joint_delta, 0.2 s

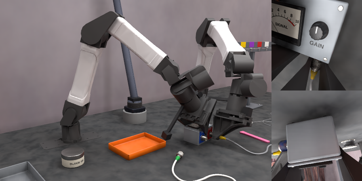R joints 45 18 111 19 53 -43, 304 55 840, -13 73 -67, -99 -17 0, 60. L joints 24 19 107 43 74 35, 352 93 826, 7 -33 -94, -15 93 -33, 17. Camera 873 -574 1141, -82 54 -20, 55 83 0

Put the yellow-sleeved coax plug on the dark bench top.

R500498503496500501490 L499502497501501500490
